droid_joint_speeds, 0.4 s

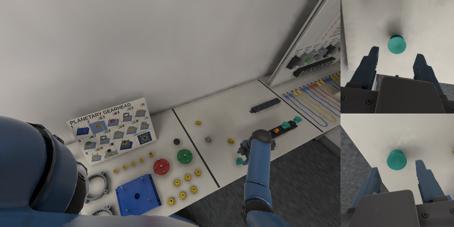R joints 4 19 75 0 -94 -122, 553 -250 84, 0 0 -100, 89 47 0, 58. L joints 71 27 65 0 -92 -118, 250 704 98, 0 -1 -100, -73 -68 0, 58. Torso joints 838. Base. Camera 102 24 908, 59 20 -78, 32 -95 0

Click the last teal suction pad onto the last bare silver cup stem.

[0.00, 0.01, -0.02, 0.00, 0.01, 0.00, 0.38, 0.01, 0.03, -0.15, 0.00, 0.11, -0.01, 0.38, 0.000, 0.000, 0.000, 0.000]
